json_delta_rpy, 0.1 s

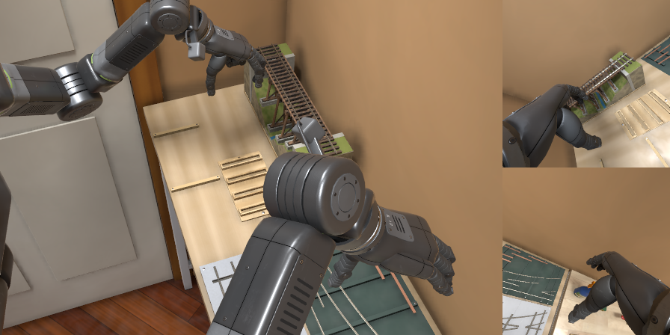R 571 -157 361, 0 0 -100, 100 0 0, 96, tips 15 -12 123, 21 106 124, 4 106 125, -13 107 122, -28 104 102. L 460 392 197, 1 1 -100, -99 -17 -1, 80, tips 15 1 124, 24 -94 126, 7 -94 126, -10 -40 66, -21 -39 60. Base. Camera 365 -481 964, 9 64 -76, 99 -15 -1

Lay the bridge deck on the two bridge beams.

{"left": {"position": {"x": -9.4, "y": -2.1, "z": 3.9}}}
